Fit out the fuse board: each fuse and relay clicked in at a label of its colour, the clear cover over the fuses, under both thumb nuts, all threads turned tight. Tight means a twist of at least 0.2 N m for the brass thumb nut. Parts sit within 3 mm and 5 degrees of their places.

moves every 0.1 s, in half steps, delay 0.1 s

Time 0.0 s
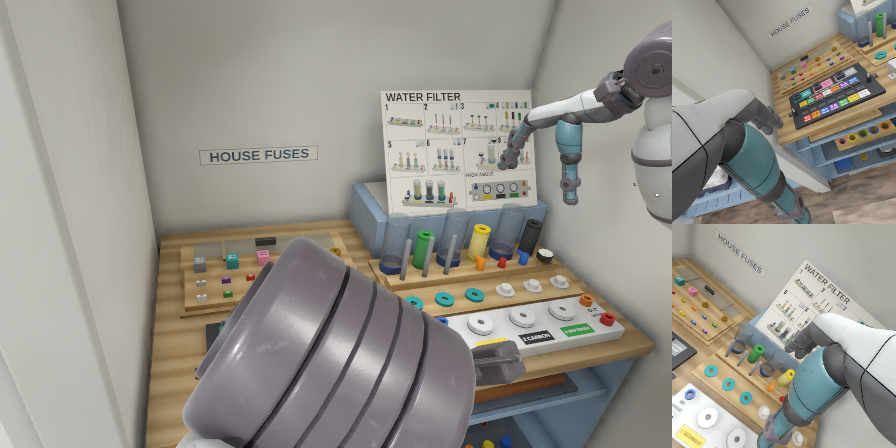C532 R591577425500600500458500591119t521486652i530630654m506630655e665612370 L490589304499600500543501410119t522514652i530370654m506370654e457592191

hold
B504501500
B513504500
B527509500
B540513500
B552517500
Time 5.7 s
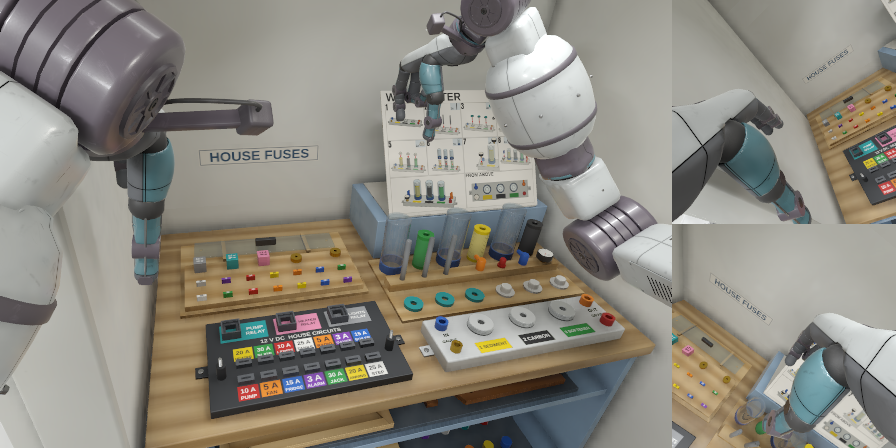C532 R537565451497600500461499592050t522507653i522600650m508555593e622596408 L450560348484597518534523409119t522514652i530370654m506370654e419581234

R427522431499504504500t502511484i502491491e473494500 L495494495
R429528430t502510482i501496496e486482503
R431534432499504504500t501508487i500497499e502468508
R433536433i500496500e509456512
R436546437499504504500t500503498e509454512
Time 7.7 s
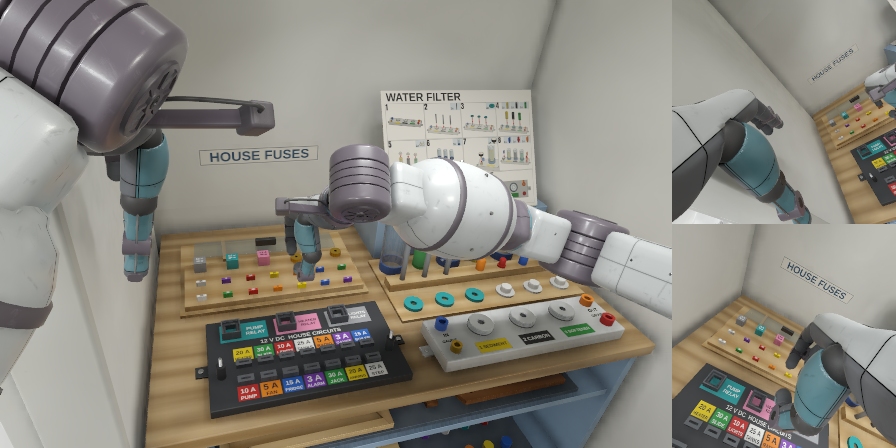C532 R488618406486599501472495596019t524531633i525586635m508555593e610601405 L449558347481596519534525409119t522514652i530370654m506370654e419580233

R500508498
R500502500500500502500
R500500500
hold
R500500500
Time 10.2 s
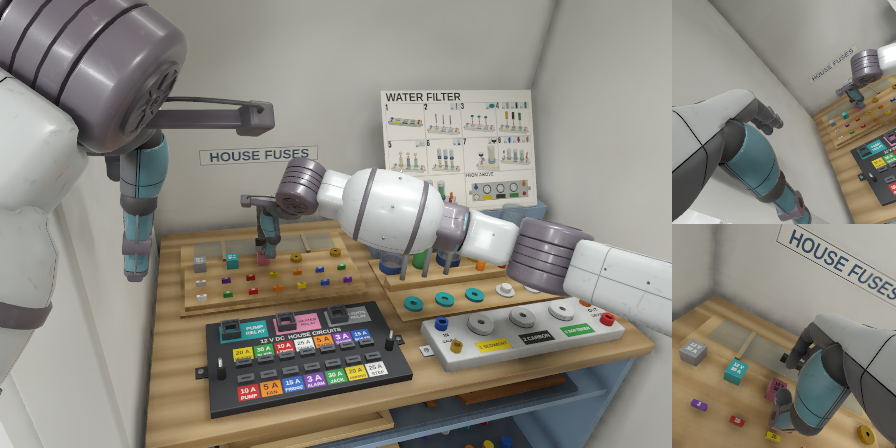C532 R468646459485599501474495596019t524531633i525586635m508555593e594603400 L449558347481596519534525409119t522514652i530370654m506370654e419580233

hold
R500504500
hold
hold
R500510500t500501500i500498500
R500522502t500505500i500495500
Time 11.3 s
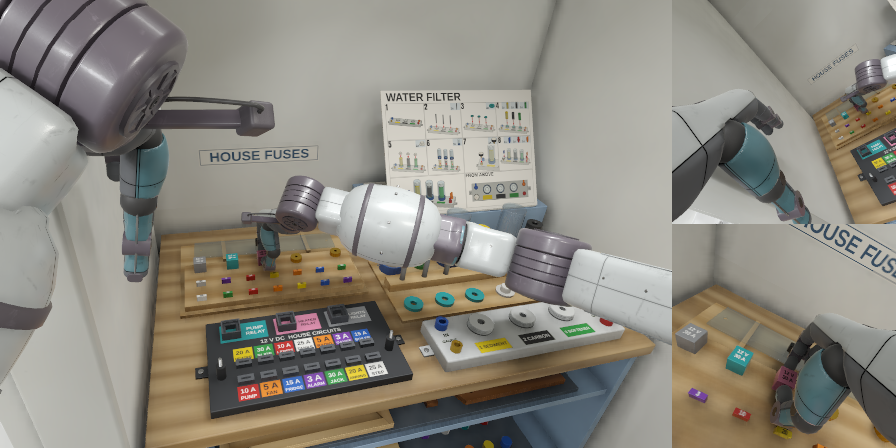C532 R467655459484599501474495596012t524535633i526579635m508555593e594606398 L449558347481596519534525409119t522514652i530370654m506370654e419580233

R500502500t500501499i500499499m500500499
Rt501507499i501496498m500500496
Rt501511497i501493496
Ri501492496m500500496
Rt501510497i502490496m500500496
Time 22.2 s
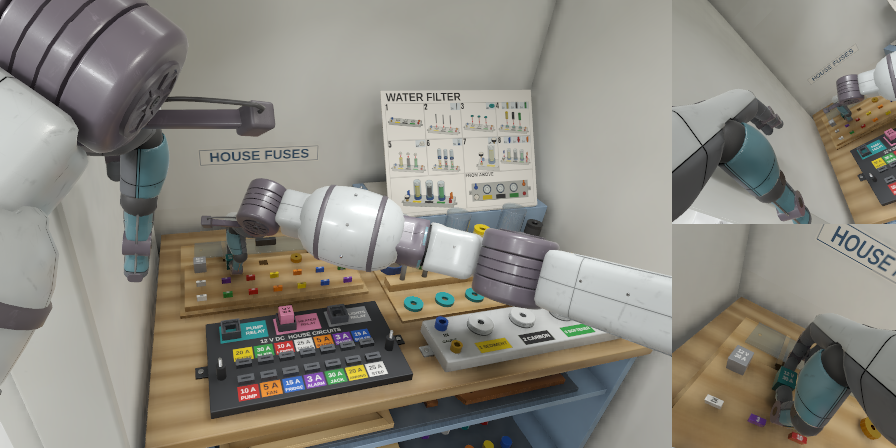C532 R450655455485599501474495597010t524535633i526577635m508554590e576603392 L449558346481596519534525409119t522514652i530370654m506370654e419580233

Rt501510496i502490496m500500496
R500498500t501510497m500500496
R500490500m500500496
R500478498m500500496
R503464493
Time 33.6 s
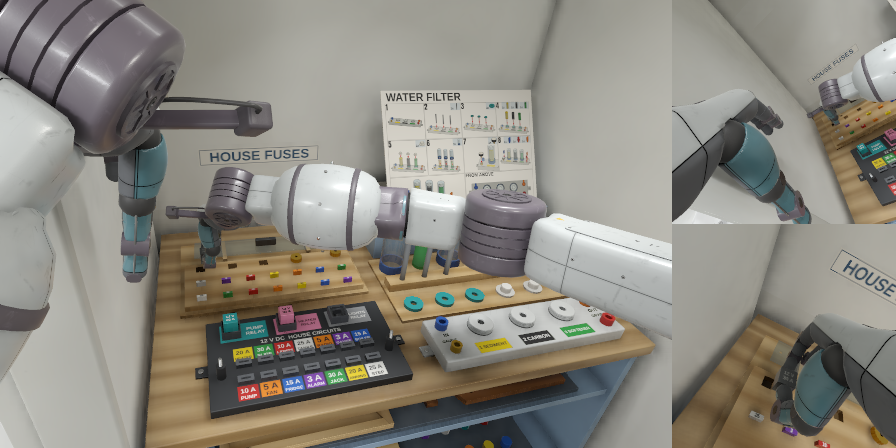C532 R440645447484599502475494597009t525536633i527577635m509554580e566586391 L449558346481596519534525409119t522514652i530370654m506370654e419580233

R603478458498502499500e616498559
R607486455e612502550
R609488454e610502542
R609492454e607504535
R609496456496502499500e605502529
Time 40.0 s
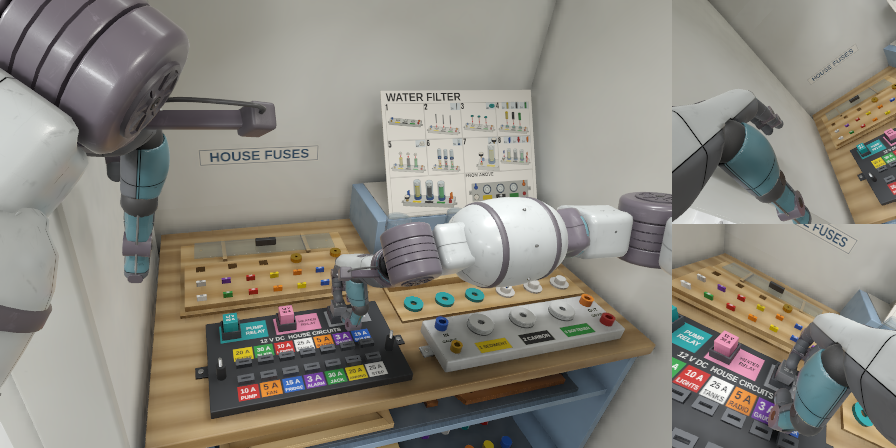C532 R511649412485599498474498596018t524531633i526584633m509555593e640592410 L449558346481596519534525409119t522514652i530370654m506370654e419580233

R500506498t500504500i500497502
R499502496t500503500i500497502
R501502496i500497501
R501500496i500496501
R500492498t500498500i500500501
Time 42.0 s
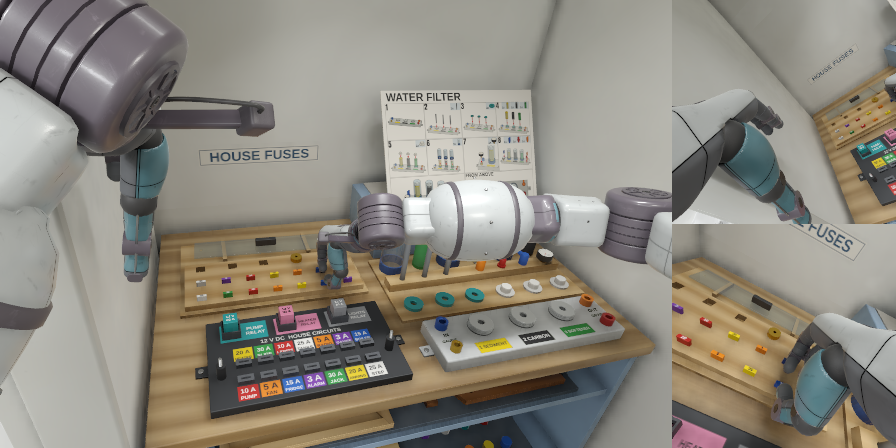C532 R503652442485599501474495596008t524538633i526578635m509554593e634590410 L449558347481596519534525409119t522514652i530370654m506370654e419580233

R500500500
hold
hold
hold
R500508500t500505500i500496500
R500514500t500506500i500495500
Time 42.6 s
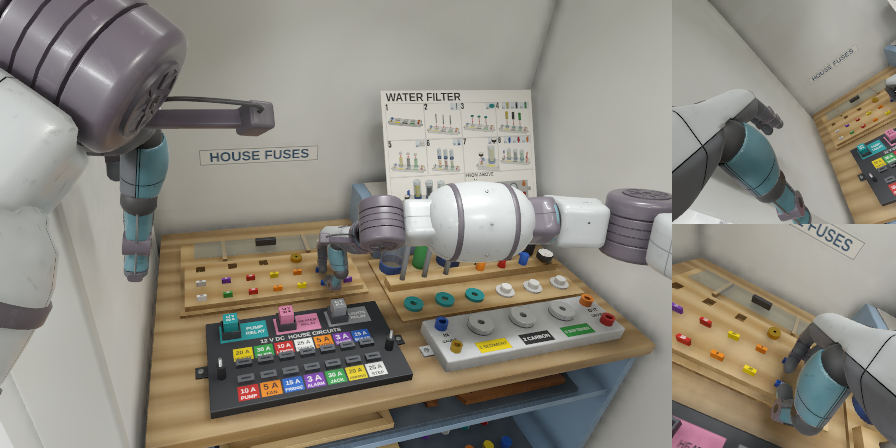C532 R503652442484599501474495596008t524538633i526578635m509554593e634591410 L449558347481596519534525409119t522514652i530370654m506370654e419580233

R500516500i501495500
R500510500t500503500i501495500
R500504500t500502500i501495500
Rt500502500i500495500
Rt500503500i500495500
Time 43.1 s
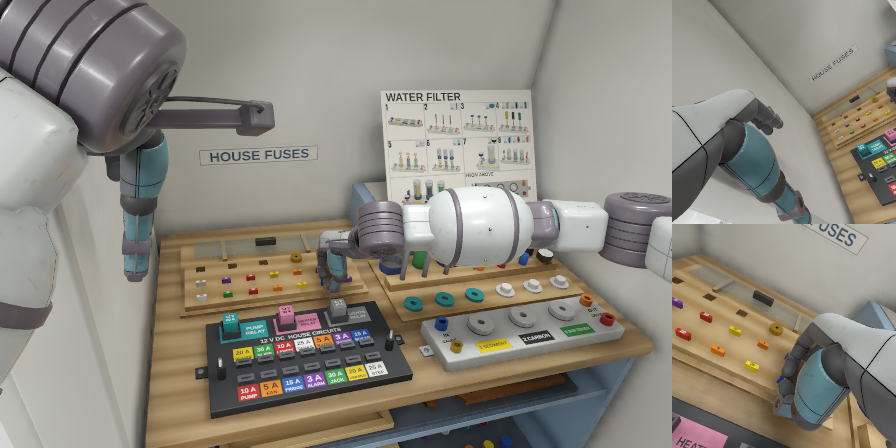C532 R503655442484599501474495596000t524544633i527570636m509554593e634592410 L449558347481596519534525409119t522514652i530370654m506370654e419580233

Rt500504500i500496500
Rt500504500
Rt500500499i500499499
Rt500501498i501497497m500500498
Rt501502498i501496497m500500496
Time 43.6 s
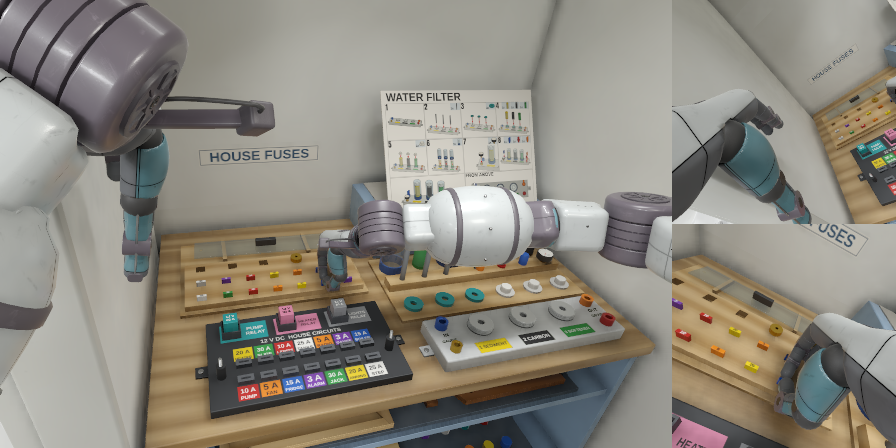C532 R503654442484599501474495596000t524546633i527567636m509554593e634592410 L449558346481596519534525409119t522514652i530370654m506370654e419580233

Rt501503498
Rt501504499i501496499m500500496
R500494500t501505498i501495498m500500496
R500484500500502500500
R503470493t501506497i501494497
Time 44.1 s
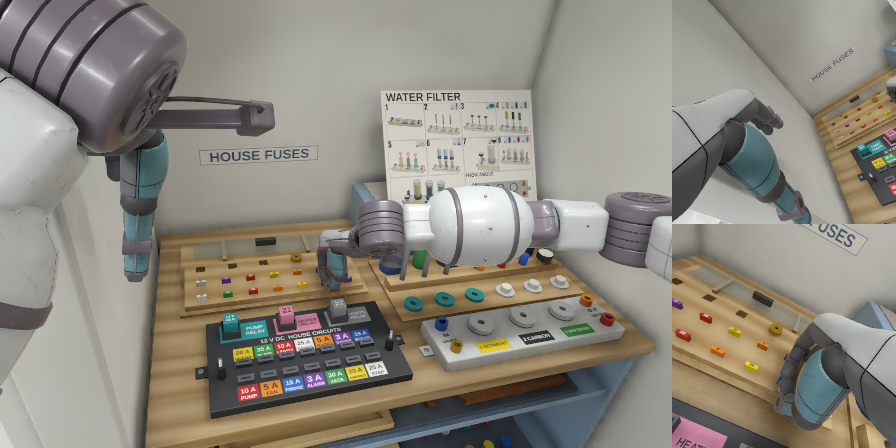C532 R503654442484599501474495596000t524546633i528566635m509554586e634592410 L449558347481596519534525409119t522514652i530370654m506370654e419580233

R506456482498502500500t501507497m500501499e507476504
R518452463498502499500i501493497e515474505
R529454440498502499500t501508496i501493496m500500499e526478504
R540466417498502499500e531492501
R548474405496504499500t501510495i501491495m500500499e535494500
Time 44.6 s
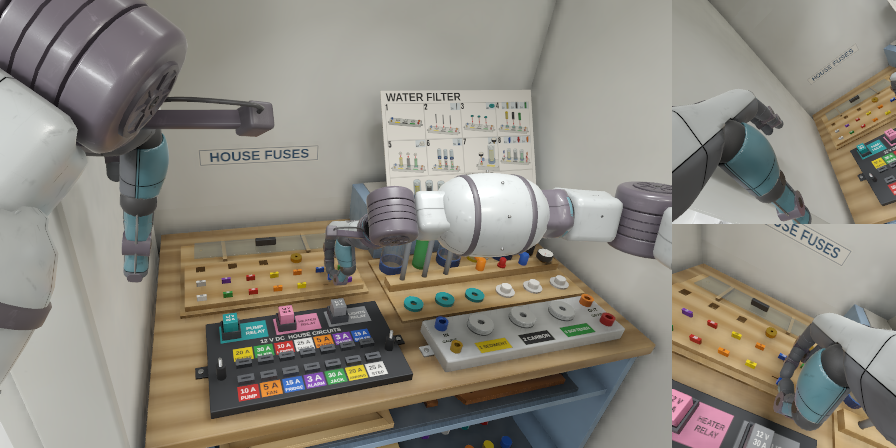C532 R507643433484599500476496597000t524546633i528566636m509555585e637588411 L449559347481596519534525409119t522514652i530370654m506370654e419580233

R548488399e530502497
R549500400496502499500e532506497
R544512408496502499500t502511495i502490494m500500498e523512495
R539520421t502512494i502489493e517516494
R531528437495502497500e509520494
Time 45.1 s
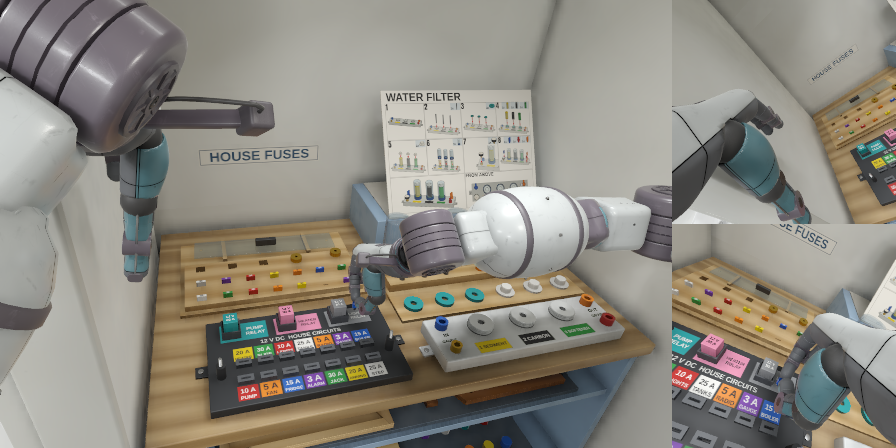C532 R519642408484599499479498598000t524546633i528566636m509555583e646588410 L449558346481596519534525409119t522514652i530370654m506370654e419580233

R522534454e505522495
R514532472498502499500t503514493i503488492m500501498e503518495
R507528486498502499500
R503518495t503515492i503487491
hold
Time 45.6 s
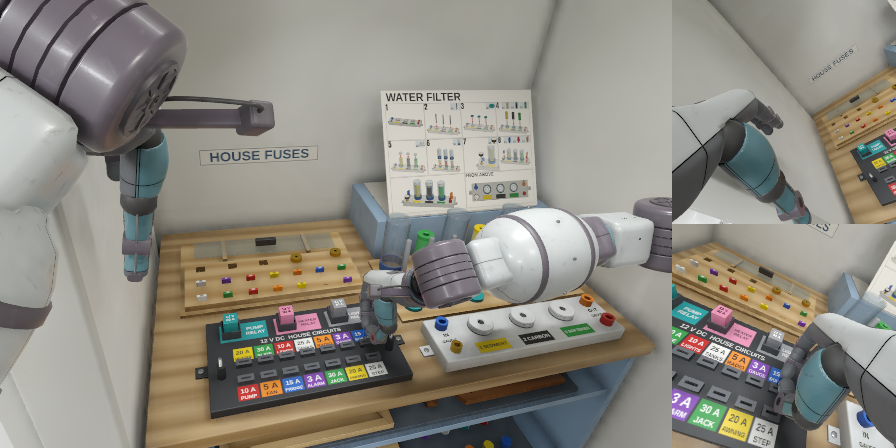C532 R523649400485599497480500598000t524546633i528566636m509556581e648593409 L449558347481596519534525409119t522514652i530370654m506370654e419580233

hold
Ri503486491m500500498
hold
R500502500501498506500
R500504500504492516500
R502504501504490518500
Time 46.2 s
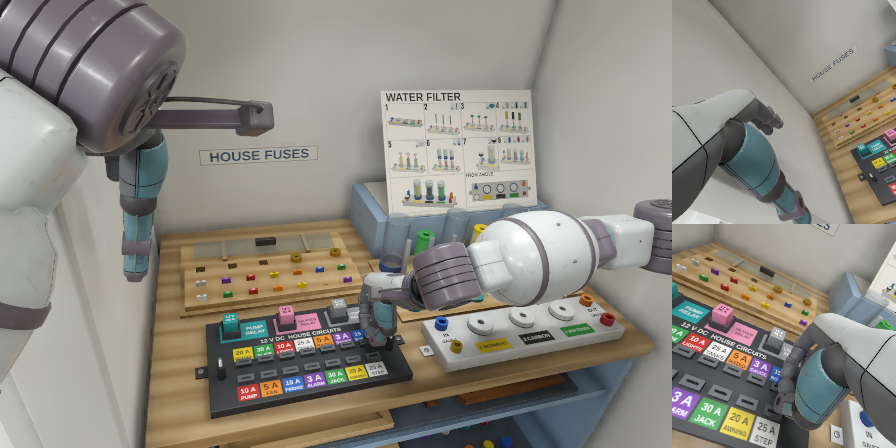C532 R523650400483598497479499598000t524546633i528566636m509556579e648594408 L449558347481596519534525409119t522514652i530370654m506370654e419580233

R504504501
R500506500
R498510500
R498514500
R500516500
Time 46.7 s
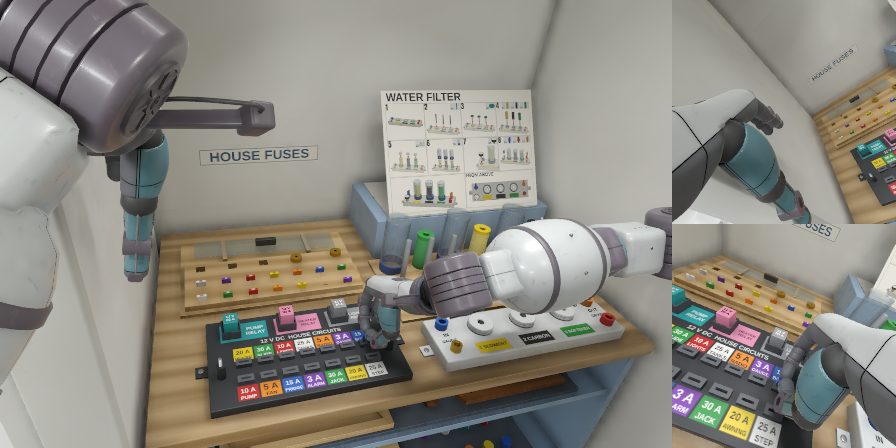C532 R523651400476597498476496597000t524546634i528566636m509556578e654596407 L449558346481596519534525409119t522514652i530370654m506370654e419580233

R500518498
R500524498e498506499
R498528499
R496526499
R498522500
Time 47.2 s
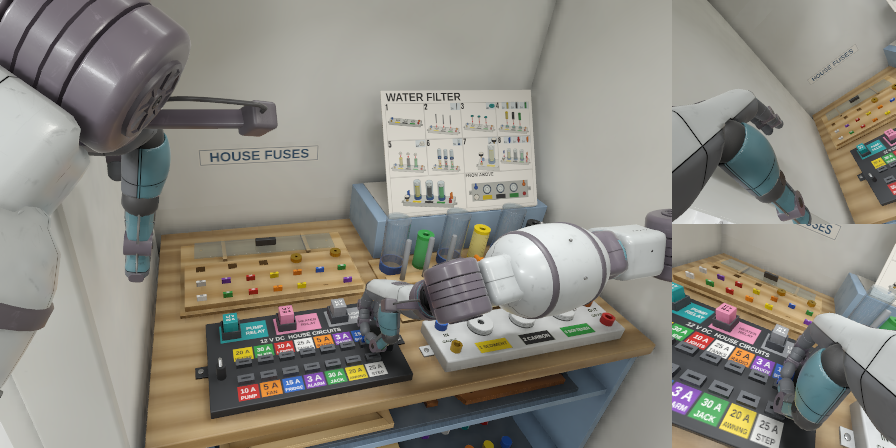C532 R523653400476597498476496597000t525546633i528566635m509556578e654597407 L449558346481596519534525409119t522514652i530370654m506370654e419580233

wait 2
R498522499
hold
R498518499t500508497i501492497
R498512499t500500501i500499500
R498506499t500499500i500501500
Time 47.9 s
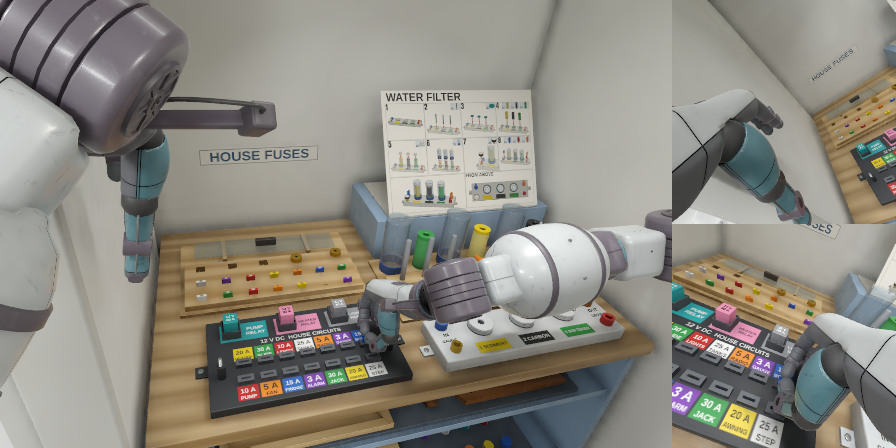C532 R523653400476597498476496597000t525546633i528566635m509556578e654597406 L449558346481596519534525409119t522514652i530370654m506370654e419580233

R498502499t500499500
R498498499t500498500i500502500
Rt500498500
R500490500t500495500i499505500m500500501
R500482500t500492500i499510500m500499506
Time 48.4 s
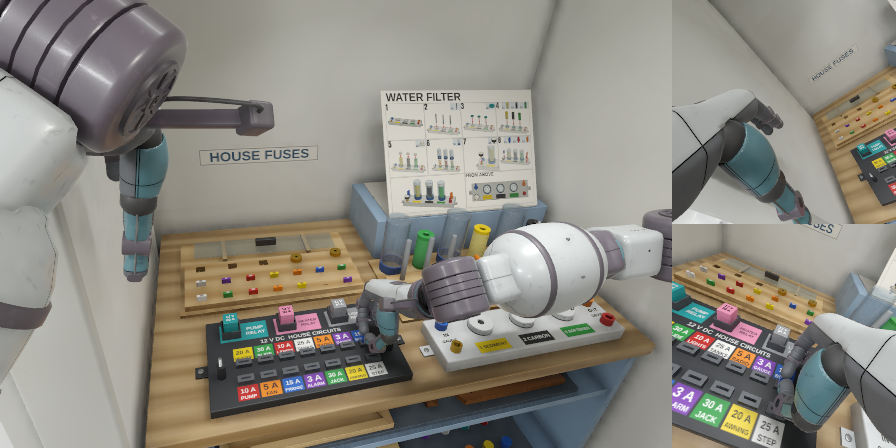C532 R523653400476597498476496597000t525544633i528568635m509556578e653597407 L449558346481596519534525409119t522514652i530370654m506370654e419580233

R498468509501500498500i499510500m500498509
R497460521t500497500m500498509e494470510
R492458545501500496500t500500501m500500507e496462511
R487464569m500501505e502464510
R484472592501500498500m500501504e499470506
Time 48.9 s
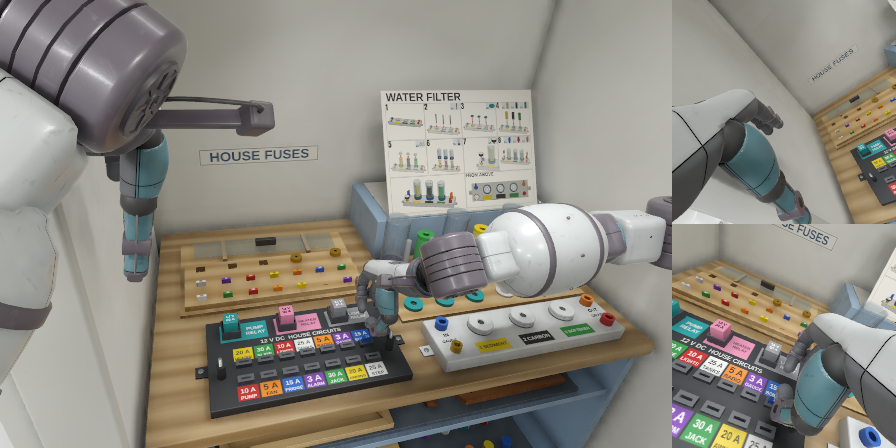C532 R522644406478598499475496597009t524537633i527579635m509554590e652592408 L449558346481596519534525409119t522514652i530370654m506370654e419580233

R483484606501500498500e497480505
R482494611503500497500e495482505
R482508607503500495500e487490505
R484516598e484496504
R484524584501498498500e484504502
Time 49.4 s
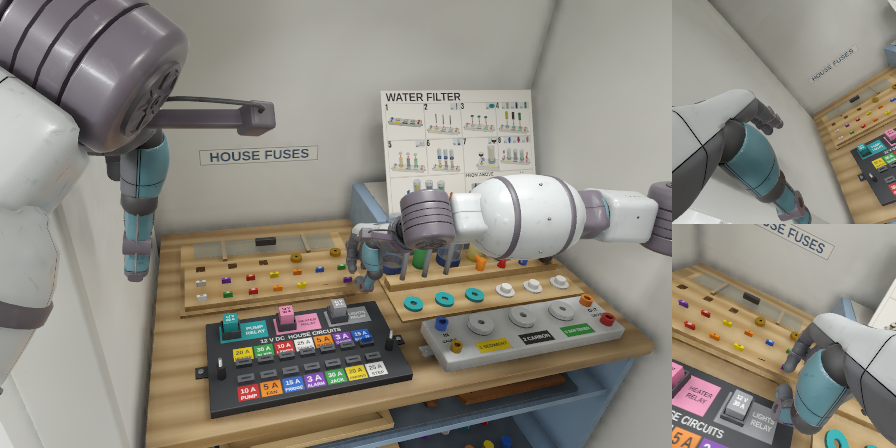C532 R518642432482598499475496597009t524537634i527579635m509554593e651586410 L449558347481596519534525409119t522514652i530370654m506370654e419580233

R488532564503498497500e484510500
R492536545e485512499
R496536526
R498530511502500500500
R498518500
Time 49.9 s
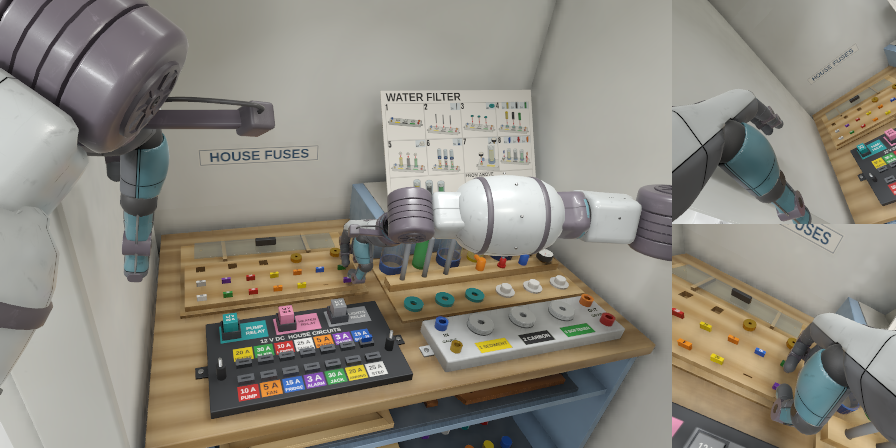C532 R516650445484599500474496596009t524537634i527579635m509554593e647588410 L449558347481596519534525409119t522514652i530370654m506370654e419580233

R500508498502500500500
hold
hold
R500510500t500502500i500499501
R500516500t500505500i500496501
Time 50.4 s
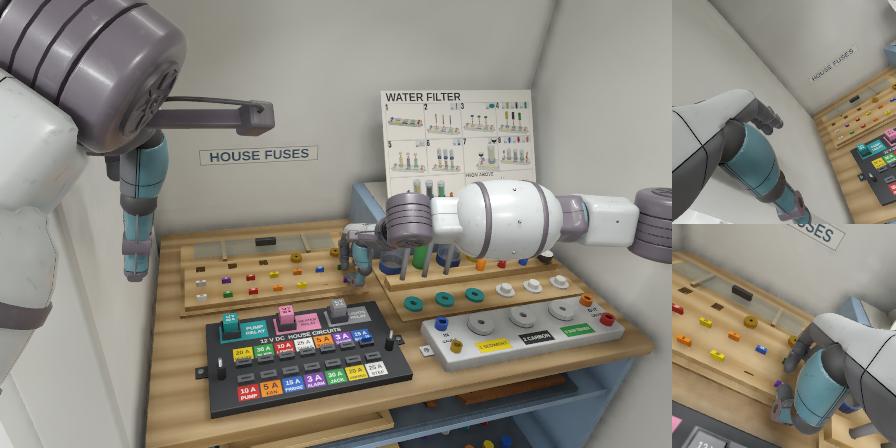C532 R516652445484599501474495596009t524537634i527579635m509554593e647589410 L449558346481596519534525409119t522514652i530370654m506370654e419580233

R500518500i500495500
R500510500t500504500i500495500
Rt500503500i501495500
Ri501495500
Rt500503500i501495500
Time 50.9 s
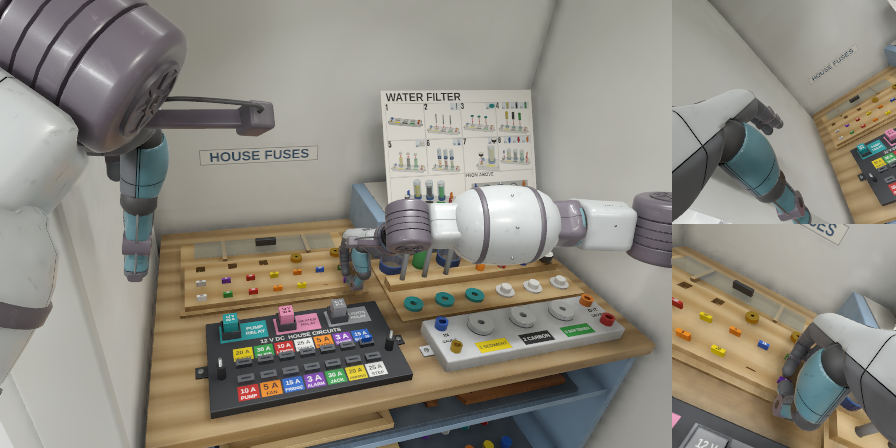C532 R516655445484599501474495596000t524543634i527572636m509554593e646591409 L449558347481596519534525409119t522514652i530370654m506370654e419580233

Rt500504500i500495500
Rt500504500i500495500
Rt500504500
Rt500501499i500498499
Rt501503497i501497497m500500498
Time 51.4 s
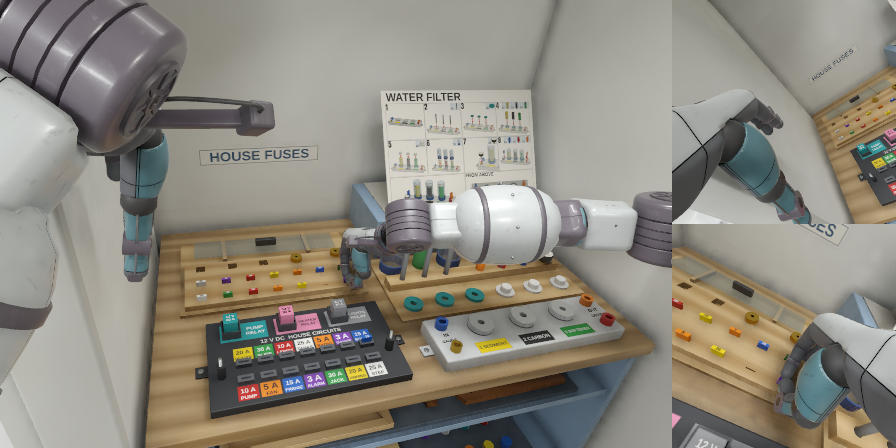C532 R516654445484599501474495596000t524546634i527567636m509554593e646591409 L449558346481596519534525409119t522514652i530370654m506370654e419580233

R500500500m500499496
R500492500t500504498i501495498
R498482500500502500500t500505498m500500496
R498468492498502500500e497480505
R497458480t500506497i501494497m500501498
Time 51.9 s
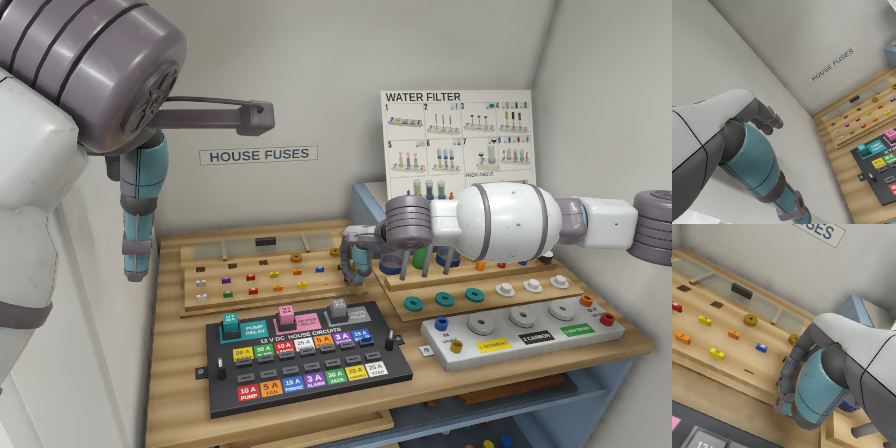C532 R516652445484599501475495597000t524546633i528566636m509554588e646590410 L449558347481596519534525409119t522514652i530370654m506370654e419580233

R499454459498502499500t501507497m500500498
R498458439
R498466418498502499500t501508497i502493496e493488504
R498476404498502499500t501509496i502492495m500500499e488492503
R497488396496502499500e484500502
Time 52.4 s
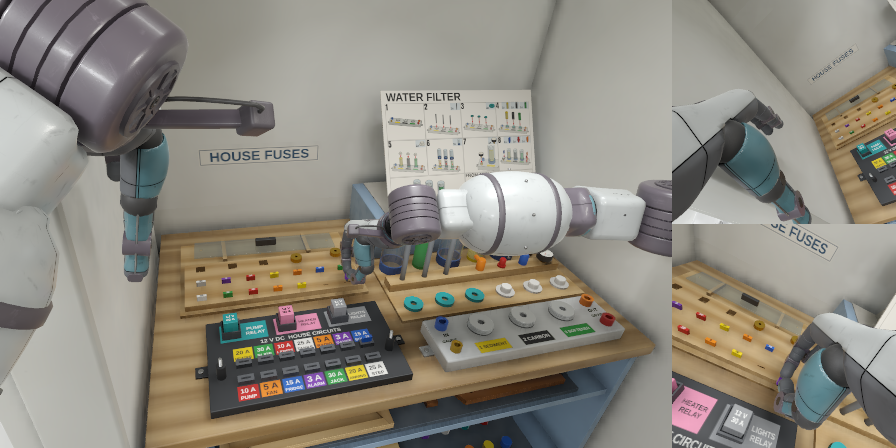C532 R515642431484599500476496597000t525547634i528566636m509554586e646586410 L449558347481596519534525409119t522514652i530370654m506370654e419580233

R497496396496502499500t501509495i501490494m500500498e477508499
R498506402496504499500e475514500
R497512408t501511495i501489494m500500498e473518498
R498520420498502499500e473520498
R498524437498502499500t501512494i501488493m500501498e477520497
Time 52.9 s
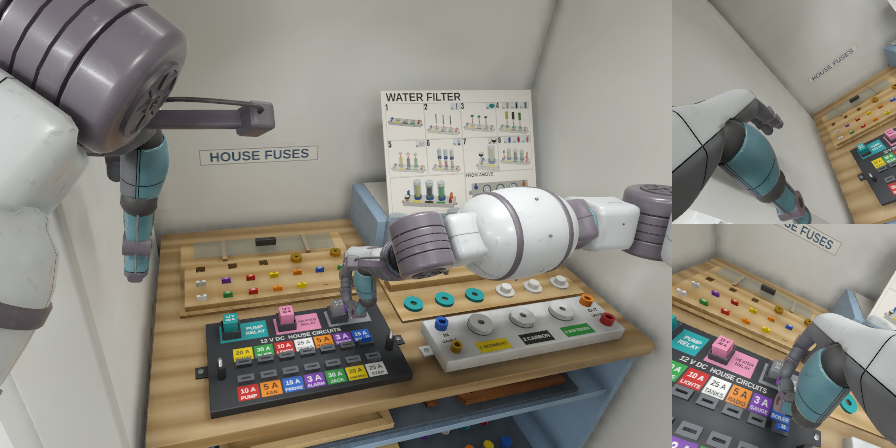C532 R514642406484599498479498598000t525547634i528566636m509554583e641588410 L449558347481596519534525409119t522514652i530370654m506370654e419580233

R500530455
R499530469498502499500t502513493i503487492
R500526484
R501520494498502500500t502514492i503486491m500500499
R500512500498500500500
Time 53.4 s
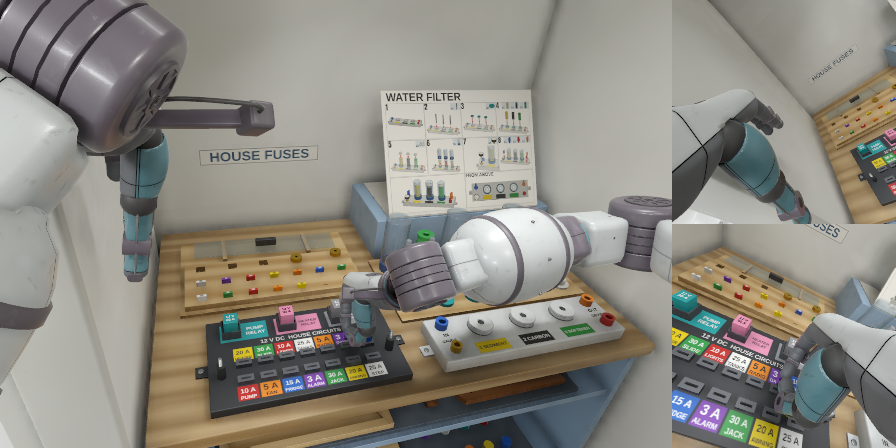C532 R514649397485599497481500598000t524547634i527566637m509555582e637594409 L449558347481596519534525409119t522514652i530370654m506370654e419580233

Rt502515491i503485490m500500498
R500500500
hold
hold
R500502500505498503500
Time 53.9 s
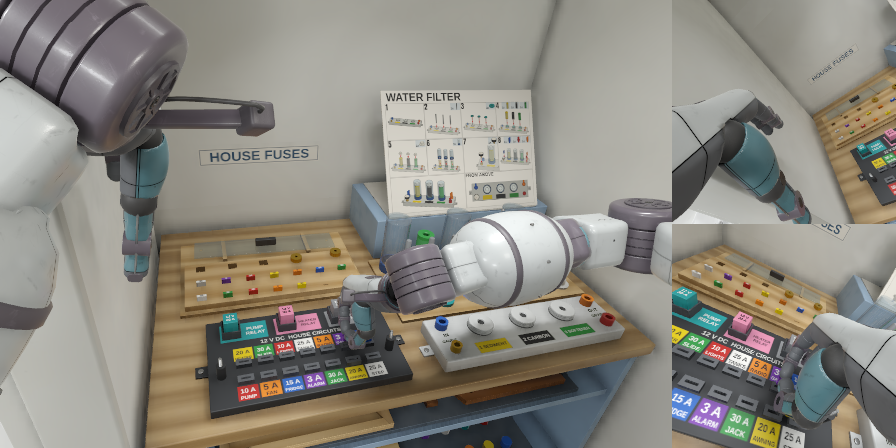C532 R514650397485599497480500598000t525547634i529566637m509555580e637595409 L449558347481596519534525409119t522514652i530370654m506370654e419580233

R501506498507494504500
R501510498
R500510500
R500512500
R500518500e500502500
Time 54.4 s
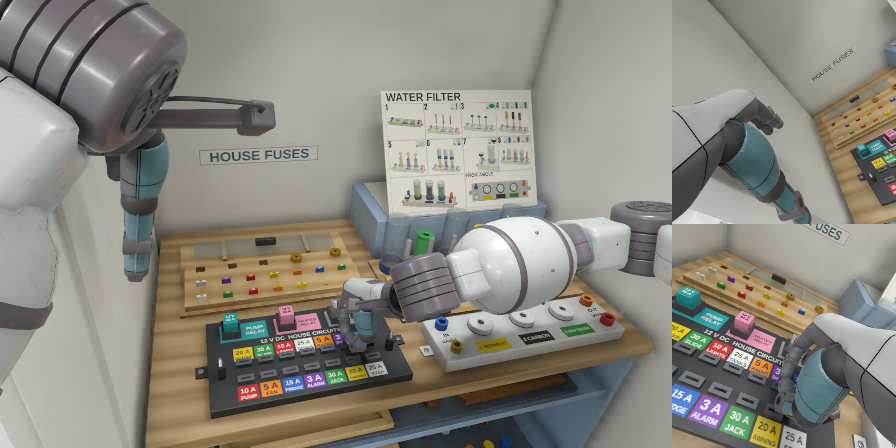C532 R514651397483598499478497597000t524547634i529566636m509555580e638596409 L449558346481596519534525409119t522514652i530370654m506370654e419580233

R500524500500500500500
R498528500
R498528500
R498530500
hold
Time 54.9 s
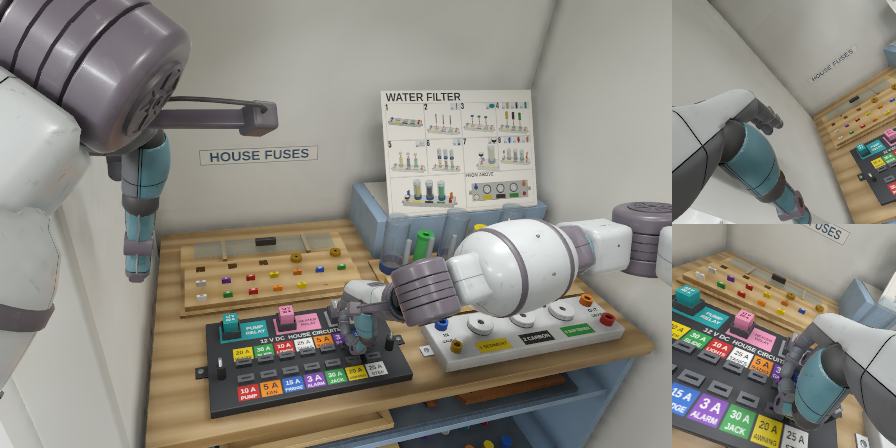C532 R514652397482598500478496597000t524546633i529566635m509555580e639596409 L449558346481596519534525409119t522514652i530370654m506370654e419580233

hold
hold
hold
R498514499t502512495i501489494m500500499
R498508499t500504498i500496498
R498504499t500499500i501500500m500500501
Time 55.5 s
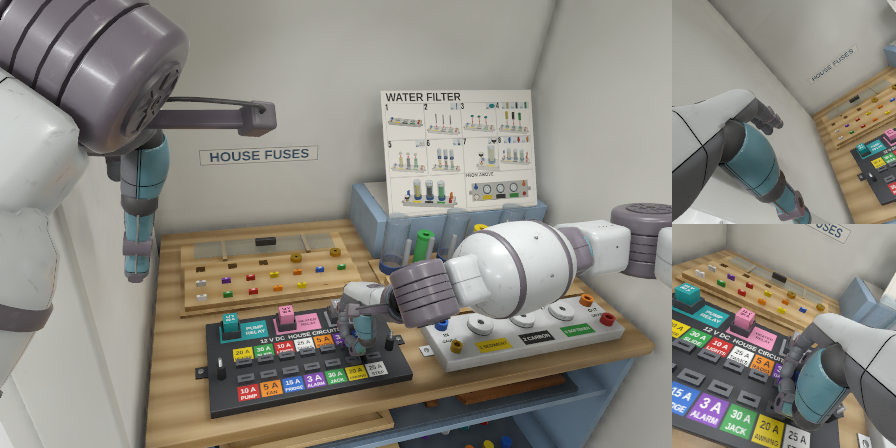C532 R514653397482598500478496598000t524546633i529566635m509555579e639597409 L449558346481596519534525409119t522514652i530370654m506370654e419580233

R500500498i500501500m500500501
R500498498t500499500i500501500
R500496498t500498500i499502500
R500486500t500496500i500503500
R499476502t500493500i499510499m500499504e497482505
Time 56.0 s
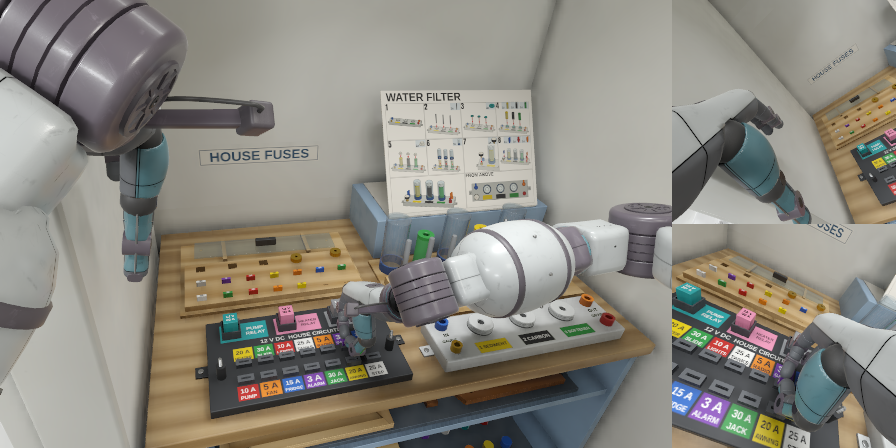C532 R514653397482598499478497597000t524545632i528568635m509555580e638597409 L449558346481596519534525409119t522514652i530370654m506370654e419580233

R491464514502498500500t501492501i499511500m500500507e496472507
R482458529t500495501i498508500m500499509e492470508
R469460552t500498501m500500507e485472507
R459468573t500501500m500500506e479474507
R449480590500498498500e472478504
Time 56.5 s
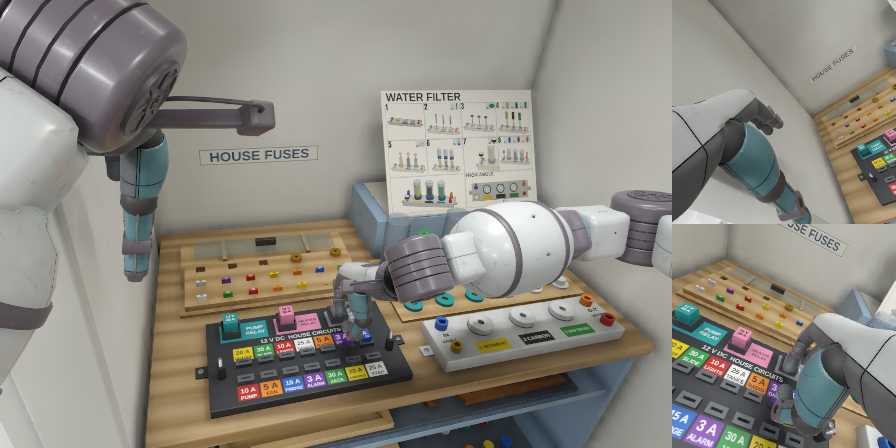C532 R510644403483598500477496597009t524537633i527579635m509554589e636591410 L449558346481596519534525409119t522514652i530370654m506370654e419580233

R444490597e468484503
R443500599502498500500e463492500
R448512594e465496500
R453520581504498501500m500500501
R462528568
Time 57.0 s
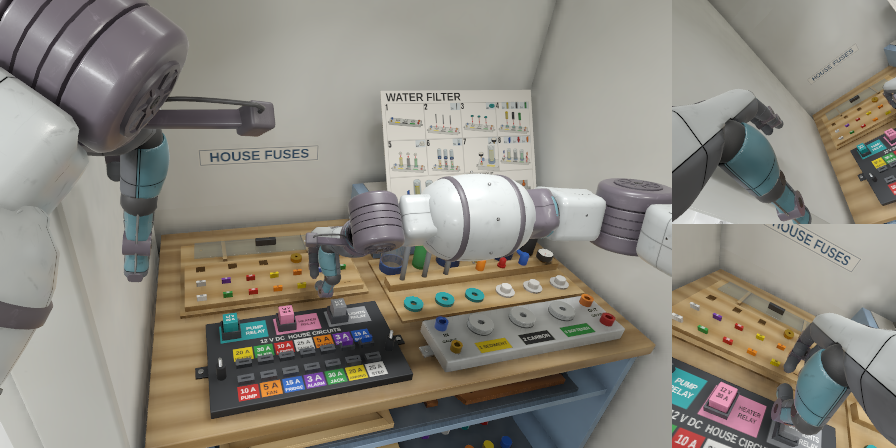C532 R497642426484599500476497597008t524538633i526579635m509555592e628587411 L449558347481596519534525409119t522514652i530370654m506370654e419580233

R472534549
R481538533
R489534515502498501500
R497526507e498506499
R500512502
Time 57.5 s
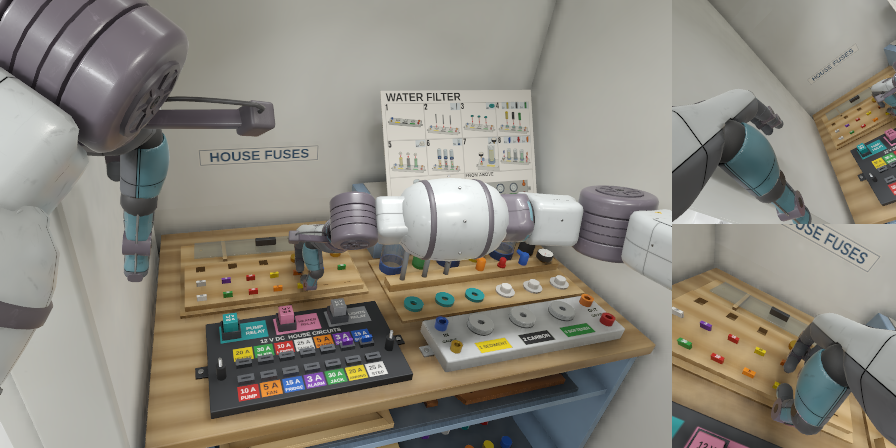C532 R491650438485599501474495597008t524538633i526579635m509555593e622591410 L449558347481596519534525409119t522514652i530370654m506370654e419580233

hold
hold
R500510500t500503500i500497500
R500518500t500505500i500495500
R500518500
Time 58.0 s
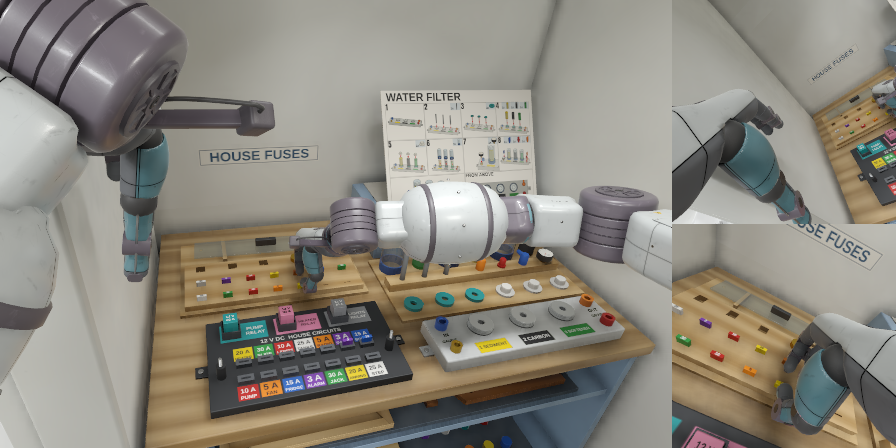C532 R491652438484599501474495596008t524538633i526578635m509555593e622591410 L449558346481596519534525409119t522514652i530370654m506370654e419580233

R500510500t500503500i501495500
Rt500502500i501495500
R500502498t500502500
Rt500503500i500495500
Rt500504500i500495500
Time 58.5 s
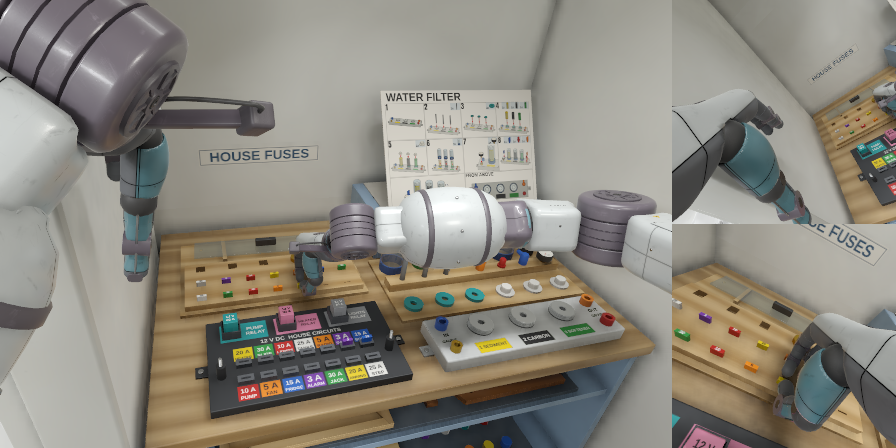C532 R491655438484599501474495596000t524544633i527570635m509555593e622592410 L449558347481596519534525409119t522514652i530370654m506370654e419580233

Rt500504500
Rt500501500i500500501
Rt500501499i500499499m500500499
Rt501502498i501497498m500500497
Rm500499496
